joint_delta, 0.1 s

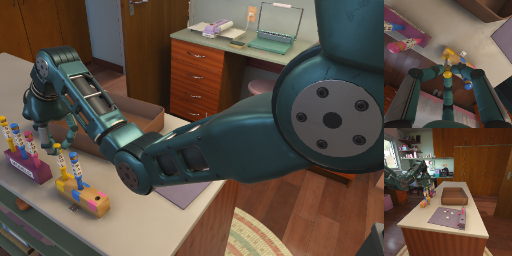R joints 22 42 80 8 -83 169, 609 -202 164, 0 -1 -100, -99 16 0, 16, tips 0 -17 153, 13 8 153, -14 8 152. Torso joints 672. Base. Camera 158 244 614, 20 -80 -56, -96 -28 6

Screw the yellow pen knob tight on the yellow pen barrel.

R500500500499500501505t500497500i504502500m497502500
